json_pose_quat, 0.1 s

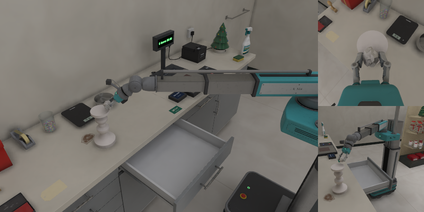R 855 688 413, 59 51 -63, 65 -76 0, 36. Camera -4 1283 1130, 53 -62 -58, -76 -65 0
{"arm": {"position": [0.855, 0.688, 0.413], "rotation": [0.150, -0.846, -0.315, -0.402], "gripper": 0.036}}

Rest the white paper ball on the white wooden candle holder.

{"arm": {"position": [0.880, 0.706, 0.409], "rotation": [0.144, -0.853, -0.313, -0.392], "gripper": 0.032}}
